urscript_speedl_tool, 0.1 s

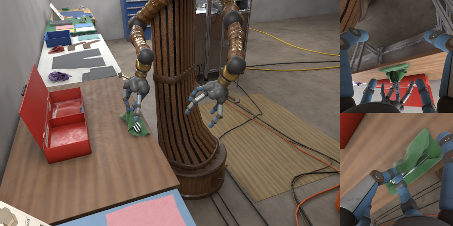R -223 637 1139, -34 93 -13, 88 36 32, 0, tips 0 -11 182, 115 0 177, 1 5 182, -115 0 177. L 132 626 1071, -50 86 9, 47 36 -81, 160, tips 0 89 179, 90 0 179, 0 -90 179, -90 0 179. Base. Camera 1599, -2 51 86, 100 3 0

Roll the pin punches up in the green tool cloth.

speedl(in_tool([0.001, 0.035, -0.019, 0.14, -0.02, -0.05]), a=5) # right
rq_move(255) # right
set_thumb([0.000, 0.000, 0.000]) # right
set_index([0.000, 0.000, 0.000]) # right
set_middle([0.000, 0.000, 0.000]) # right
set_ring([0.000, 0.000, 0.000]) # right
speedl(in_tool([0.000, 0.000, 0.000, 0.00, 0.00, 0.00]), a=5) # left
rq_move(47) # left
set_thumb([0.000, 0.000, 0.000]) # left
set_index([0.000, 0.000, 0.000]) # left
set_middle([0.000, 0.000, 0.000]) # left
set_ring([0.000, 0.000, 0.000]) # left
set_base([0.000, 0.000, 0.00])
